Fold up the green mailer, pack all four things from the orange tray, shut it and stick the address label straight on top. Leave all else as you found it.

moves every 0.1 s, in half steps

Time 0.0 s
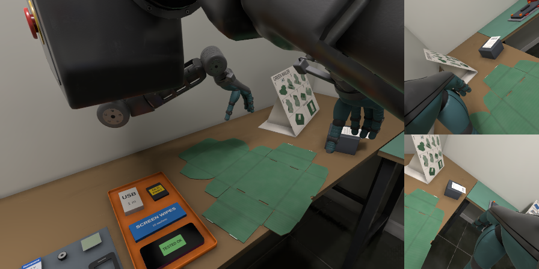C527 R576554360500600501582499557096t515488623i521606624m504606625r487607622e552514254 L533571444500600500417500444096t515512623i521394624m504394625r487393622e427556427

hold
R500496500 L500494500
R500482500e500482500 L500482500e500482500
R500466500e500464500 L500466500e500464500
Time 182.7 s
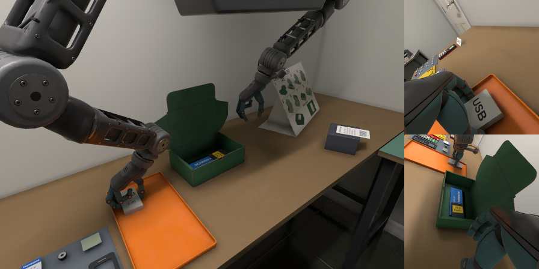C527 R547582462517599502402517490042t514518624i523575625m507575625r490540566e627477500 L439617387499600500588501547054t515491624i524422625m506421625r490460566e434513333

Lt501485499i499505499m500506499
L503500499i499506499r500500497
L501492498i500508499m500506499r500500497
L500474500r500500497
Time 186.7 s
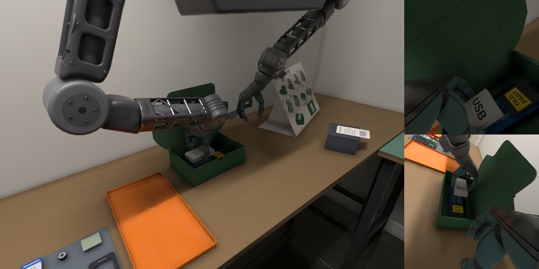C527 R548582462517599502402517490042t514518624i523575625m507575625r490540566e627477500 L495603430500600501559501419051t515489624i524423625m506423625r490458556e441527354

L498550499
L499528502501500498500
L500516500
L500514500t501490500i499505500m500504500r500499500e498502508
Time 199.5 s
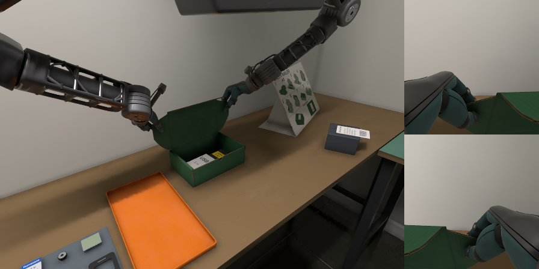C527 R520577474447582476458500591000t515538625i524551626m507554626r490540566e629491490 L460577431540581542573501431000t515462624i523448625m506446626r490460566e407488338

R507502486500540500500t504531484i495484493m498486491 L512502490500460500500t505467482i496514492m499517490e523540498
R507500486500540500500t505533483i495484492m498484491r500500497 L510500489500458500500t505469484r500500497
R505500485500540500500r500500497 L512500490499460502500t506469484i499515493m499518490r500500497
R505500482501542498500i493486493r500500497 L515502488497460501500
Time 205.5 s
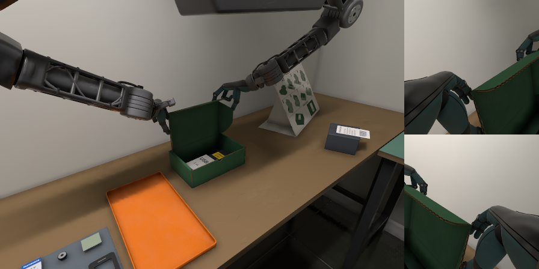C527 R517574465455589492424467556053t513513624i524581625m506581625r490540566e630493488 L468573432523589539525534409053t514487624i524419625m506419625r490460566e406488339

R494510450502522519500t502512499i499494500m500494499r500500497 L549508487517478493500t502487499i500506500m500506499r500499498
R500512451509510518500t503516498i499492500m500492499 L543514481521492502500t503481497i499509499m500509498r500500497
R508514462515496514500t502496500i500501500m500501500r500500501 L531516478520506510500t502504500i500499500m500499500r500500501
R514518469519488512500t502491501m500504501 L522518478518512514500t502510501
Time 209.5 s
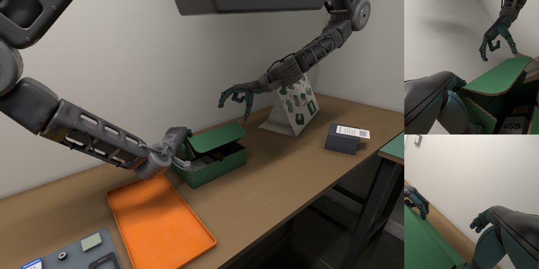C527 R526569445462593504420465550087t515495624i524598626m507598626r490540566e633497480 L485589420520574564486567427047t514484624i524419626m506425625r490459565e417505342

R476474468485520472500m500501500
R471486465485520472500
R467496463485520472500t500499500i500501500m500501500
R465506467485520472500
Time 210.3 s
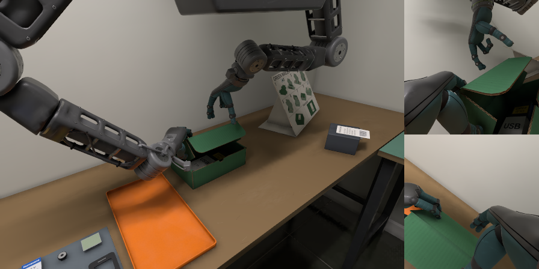C527 R513570431502599488436511576091t515494624i524599626m507600626r490540566e611524464 L485589420520574564486567427047t514485624i524419626m506425625r490459565e417505342

R466526478487520473500i500501500e426546456
R466526478490514479500e438534462
R469528477t500502500i500498500m500498500
R480524483502502501500t500504501
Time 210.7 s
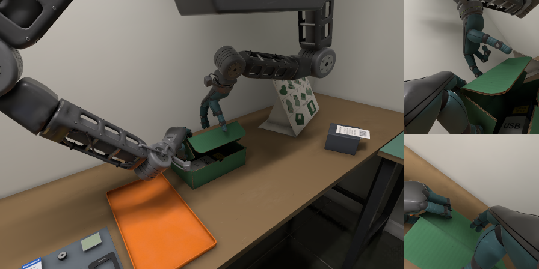C527 R507576426513597482444522580089t515495625i524599626m507599626r490540566e598531456 L485589420520574564486567427047t514485624i524419626m506425625r490459565e417505342

R494518490506500505500t500501500i500499500m500499500
R505514494510500507500t500505501i500498501m500498500
R505514494510500507500t500499500i500499500m500499500
R505514494510500507500t500502500i500497500m500496500
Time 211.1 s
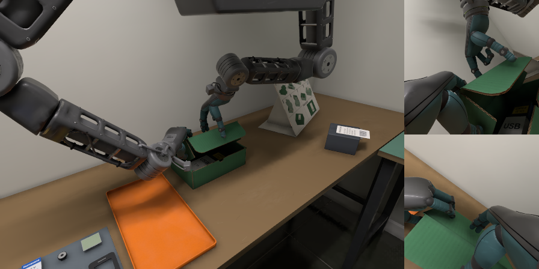C527 R507578425509599487444516581084t515498625i524597626m507597626r490540566e598531455 L485589420520574564486567427047t514485624i524419626m506425625r490459565e417505342

R505514494510500507500t500501499i500498499m500496500
R505514494510500507500i500497499m500496499
R505514494510500507500t500502500i500496500m500495500
R504512497508500506500t500504500i500495500m500496500
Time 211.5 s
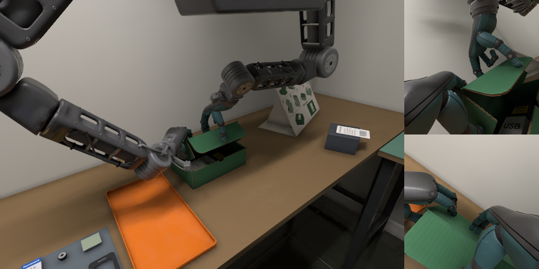C527 R507581424503600494443507582079t515499625i524593625m507592625r490540566e599531454 L485590420520574564486567427047t514485624i524420626m506425625r490459565e417505342

R501510503505500503500t500502500i500494500m500500501
R496510507505500503500t500507501i500497501m500497500
R495510509505500503500m500496500r500500499
R496510507504500504500t500508500i500498500r500500498
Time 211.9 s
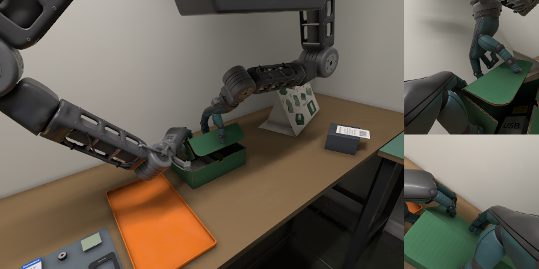C527 R507583425500600499443501582071t515503625i524589626m507589625r490540565e599531454 L485590420520574564486567427048t514486624i524421626m506425625r490459565e417505342

R497508505504500504500i499497500
R497506505505500503500t500504500r500500498 L498498499t501499500i500501500
R497506505505500503500t500505500i500496500m500496500 L495496497501498498500t500501500i500499500
R496508507505500503500 L491494495501496498500t500503500i500497500m500497500
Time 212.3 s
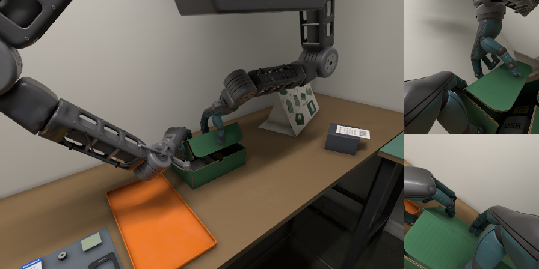C527 R506584426498600502443497582067t515505625i523587626m507587625r490540563e599531454 L484589419520574565486567427049t514487624i524421626m506425625r490459565e416504342

R497508505507500504500t500506500 L491494495501496498500t500499500i500499500m500499500
R498510504510500507500t500506500i500498500e496500504 L491494495t501501500i500498500m500498500
R502514501516500513500t500507500i500497500m500497500e497500501 L491494495501498498500t501501500i500497500m500497500
R503516499520500514500i500496500m500496500e497502496 L491494495501498498500t501514500i500486500m500483500
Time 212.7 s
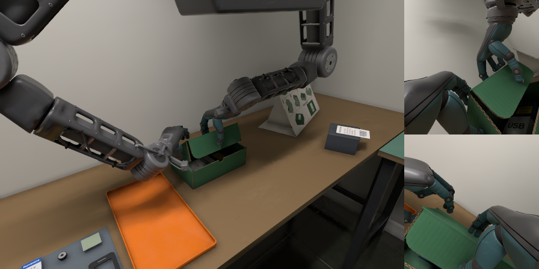C527 R506586427491599512444485581060t515509625i524583626m507584625r490540563e599531454 L482588418520573565489568428056t514490624i524417626m506421625r490459565e416503341

R504518496522500514500t500506500i500496500e496504491 L491494495501496498500t501507500i500499500m500493500r500500501
R505524494525502517500t500506500i500496500m499496500e492504485 L489494495501496498500t501510500i500491500m500488500
R510534489529502519500t500507500i500496500e488506478 L489494495501498498500t501502500i500497500m500495500
R512540486527500518500i500496500m500496500 L489494495494498499500i500495499m500495500
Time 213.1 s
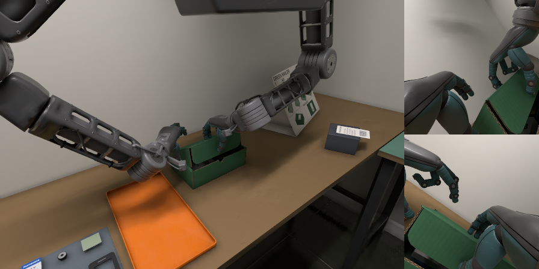C527 R507591425479593530447464577054t515512625i524581626m506581625r490540563e597532451 L480587417520573566491568427078t515501624i524407626m507407626r490459566e415502340

R512540486523500516500t500507499i500496499 L486492497486498502500t500497500m500502500
R508528488510500507500 L486492497479498503500t500495501
R506514492494500495500t500505500 L485492495476498503500t500498500i500502500m500501500
R505504494483500489500t500501500i500499500m500498499 L487492495476500503500t500494501i500505501m500503500
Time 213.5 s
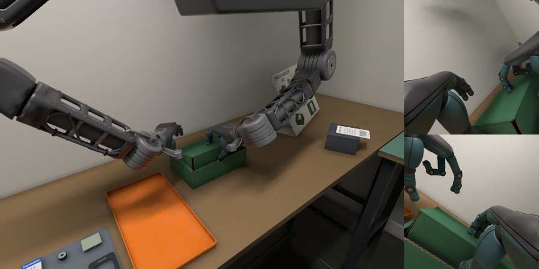C527 R508595424476591535449458575052t515513624i524580625m506582626r490540563e596532448 L477586416517581556491558419074t515497625i524407625m506409626r490459566e412496338

R506502492481500488500t500499501i500500501m500499500 L486490497478500504500t500501500i500502501m500501500
R507502490480500486500t500497500i500502500m500500499 L486490497478498504500t500497500i500505500m500505500
R506502492480500486500t500499500m500498500 L487492495476498503500t500497499m500505499
R506502492482500486500t500497500i500502500m500500499 L485492495476498503500t500493500m500505500
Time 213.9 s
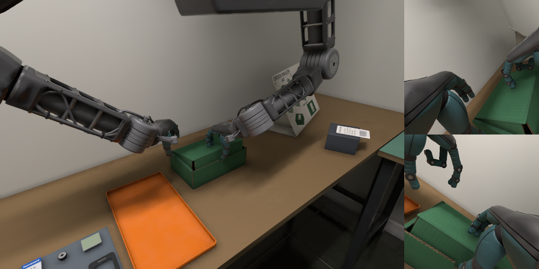C527 R509595422484596522446473579058t515511625i524583625m507585625r490540563e598532449 L474584415514590541491543410065t515494625i524413626m506414625r490459566e409490337

R506502492482500486500t500497500i500502500m500501500 L484492496478500504500t500497500i500504500m500505500
R506506492487500491500t500493500i500509500m500505500r500500502 L486492497478500504500t500497500i500505500m500505500
R506514492493500496500t500496500i499506500m499502500 L486492497476498503500t500497500i500505500m500505500
R506520492496500498500t500494500i499508500m499505500r500500502 L486492497476498503500i500505500m500505500
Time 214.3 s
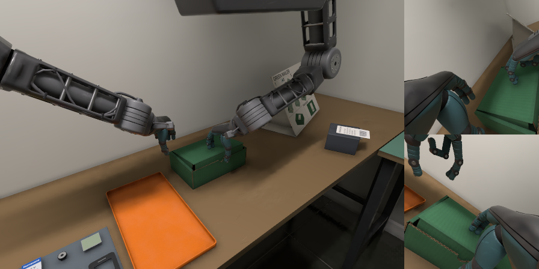C527 R511597420490599513444483581071t515505625i524591625m506592625r490540564e600531449 L470583413511597523491524403053t515488625i524419625m506421625r490459566e406485336

R505522494i500502500r500500502e493502501 L484494496476498503500t500496500i500505500m500505500
R504522497496500496500 L484494496476498503500i500505500m500504500
R500520500492500494500m500499500 L486494497476498503500t500496500i500505500
R499516502m500498500 L489496499483500503500t500496500i500503500
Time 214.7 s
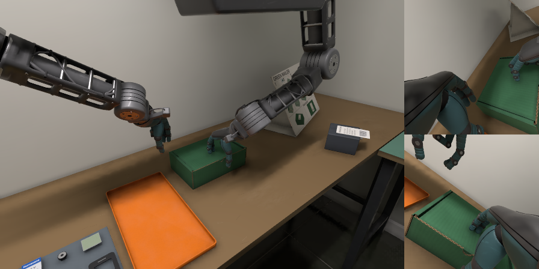C527 R511601419493599510443487582077t515502625i524592625m506595624r490540566e599532449 L467581412508599507491508401044t515484625i524425625m506425625r490459566e404481338

R500506500496500498500 Lt500499500i500501500
R502484501m500497501 Lt500494499i500503499m500503499
R502450501m500496501 Lt500498500i500501500m500501500
R499446502 Li500499500
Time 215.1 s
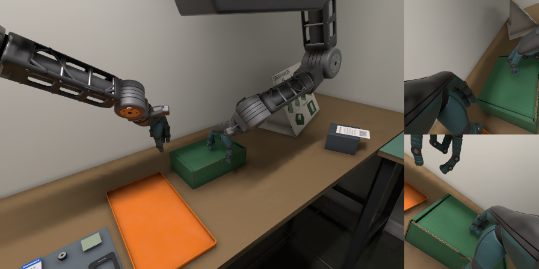C527 R512594419493599509443489582076t515501625i524592625m506592625r490540566e600531449 L467581412508600505491506401038t515480624i524427625m506427625r490459566e403481338

R500472500
R498494499 Li500499500m500499500
Rm500501500
hold
hold
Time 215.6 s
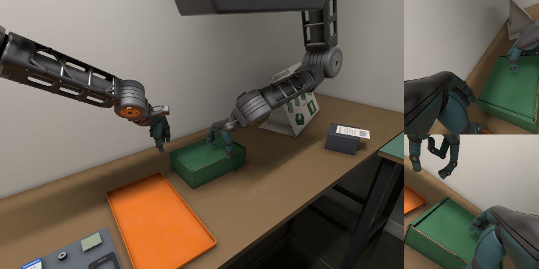C527 R511593419493599509443489582076t515501625i524592625m506592625r490540566e601531449 L466581412508600505491506401040t515481625i524426625m506426625r490459566e403481338

B500498500
B500488500
B501473500
B502462500
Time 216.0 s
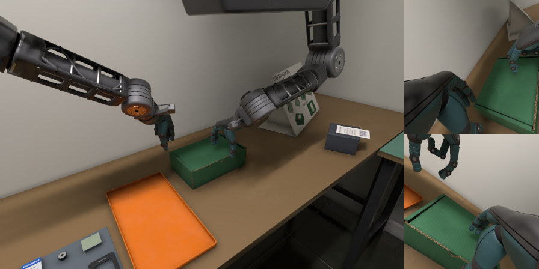C527 R515593421493599509443489582076t515501625i524592625m506592625r490540566e605531452 L470581414508600505491506401040t515481625i524426625m506426625r490459566e407481341

L506500505 B502463500
B501476500
hold
hold
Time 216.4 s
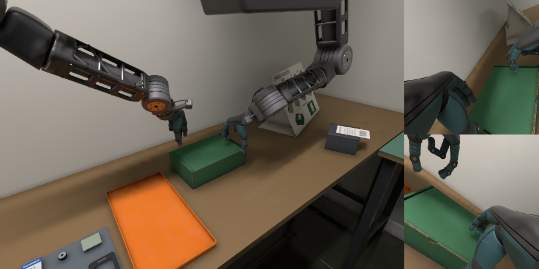C527 R525593428493599509443489582076t515501625i524592625m506592625r490540566e614531458 L480581421508600505491506401040t515481625i524426625m506426625r490459566e416481347

hold
hold
hold
hold
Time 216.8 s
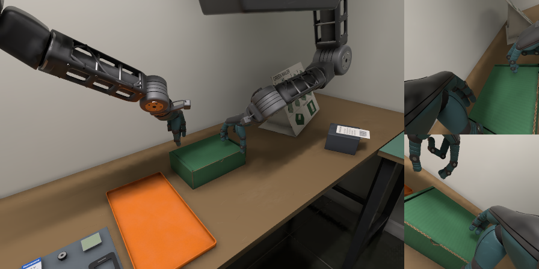C527 R524593427493599509443489582076t515501625i524592625m506592625r490540566e613531458 L479581420508600505491506401040t515481625i524426625m506426625r490459566e416481347

R527478505508480488500t500503500i500497500m500497500
R558460509519462476500i500495500m500495500
R580462509523454471500i500495500
R585476505522452471500t500502500i500495500m500495500e542474546 L502500501500502500500
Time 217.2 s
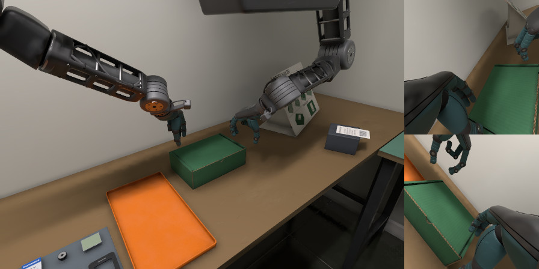C527 R537586429505598521423490563068t515504625i524587625m506588625r490540566e619528464 L479581420508600505491506401040t515481625i524426625m506426625r490459566e416481347

R589484502522452471500t500503500i500496500m500496500e540470545 L500500504502514505500
R591490506523454469500t500508500i500495500m500495500e540468540 L499500511504528511500
R593496502522454471500t500501500i500498500m500498500e539468533 L500500513504536513500
R592500500522454471500t501510500i499493500m500494499r500500498e537468532 L502500514504538513500
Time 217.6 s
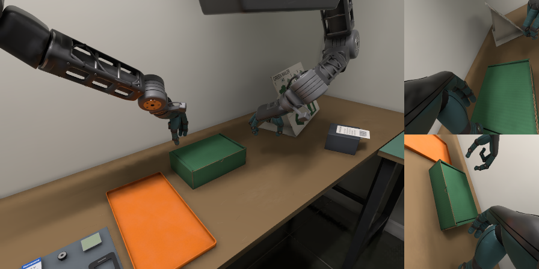C527 R554584430514592538407499536058t515509625i524583625m506583625r490540566e628521472 L479581422503600507474507404040t515481625i524426625m506426625r490459566e415481348

R594500500522452471500t500502500i500496500m500495500r499500500e535468529 L502500514505538512500
R594502500522452471500t500507499i500495500m501495500r500500501e534466526 L501500512505536512500
R594504500523454471500t500503499i500497500m501496500r500500501e532468521 L501500512503536513500
R595504499523454471500t500504500i500495500m500495500e529468517 L503500513503538513500
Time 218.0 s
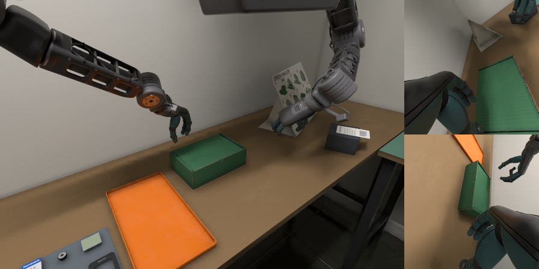C527 R573584431515580557401516504046t515516624i524577625m507577625r490540566e635514478 L479581425496599510449506414040t515481625i524426625m506426625r490459566e413481351

R596506501522454471500t500504500i500496500e538464508 L500502513505538512500
R596508501523454469500t500504500i500495500m500495500e545458500 L498502513505536512500
R599508499523454469500t500504500i500496500e546456494 L501502512504536513500
R597508500522452471500t500504500e541458494 L501500512504534513500
